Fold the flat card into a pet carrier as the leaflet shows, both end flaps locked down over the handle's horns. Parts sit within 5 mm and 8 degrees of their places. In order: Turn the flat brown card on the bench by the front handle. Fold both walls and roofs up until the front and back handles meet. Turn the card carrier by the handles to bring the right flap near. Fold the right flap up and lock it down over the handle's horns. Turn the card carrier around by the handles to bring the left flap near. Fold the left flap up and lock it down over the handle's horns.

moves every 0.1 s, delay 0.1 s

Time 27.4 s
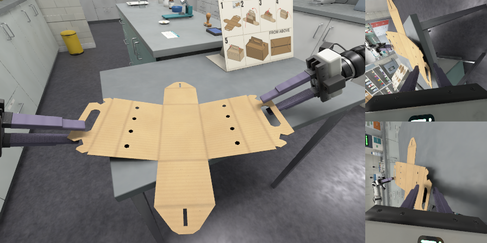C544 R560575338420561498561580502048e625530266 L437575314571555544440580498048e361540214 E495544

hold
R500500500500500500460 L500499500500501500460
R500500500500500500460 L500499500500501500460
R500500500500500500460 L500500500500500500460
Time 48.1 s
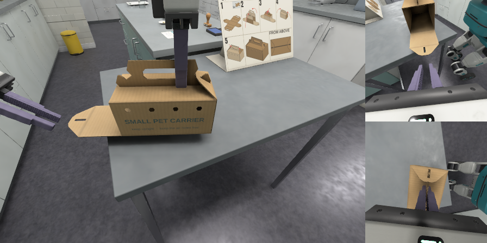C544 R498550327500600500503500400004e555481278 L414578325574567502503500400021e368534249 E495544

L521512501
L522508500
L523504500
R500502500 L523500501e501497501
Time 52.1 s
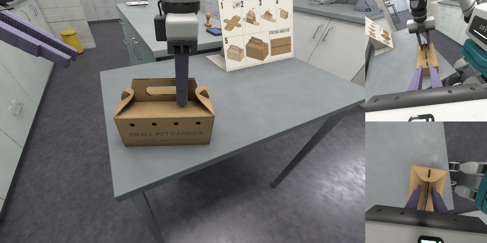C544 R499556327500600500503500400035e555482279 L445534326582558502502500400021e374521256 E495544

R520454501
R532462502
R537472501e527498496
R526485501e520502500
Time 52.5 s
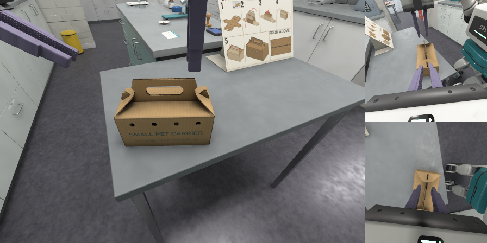C544 R507537327500600500503500400035e560478275 L445534326582557502502500400021e374521256 E495544

hold
hold
hold
R500500500 L500500500
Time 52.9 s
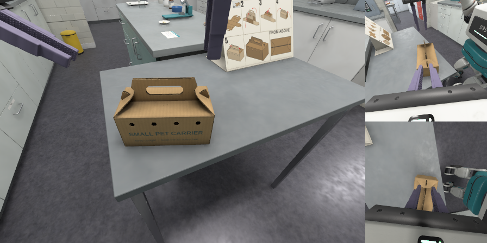C544 R514533328500600500503500400035e565478274 L445534326582557502502500400021e374521256 E495544

hold
hold
hold
hold
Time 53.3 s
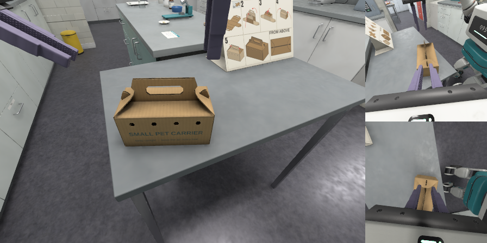C544 R513533328500600500503500400035e565478274 L445534326582558502502500400021e374521256 E495544

hold
hold
hold
hold
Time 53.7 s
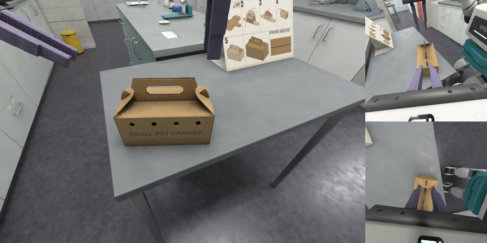C544 R513533328500600500503500400035e565478274 L445534326582558502502500400021e374521256 E495544

done
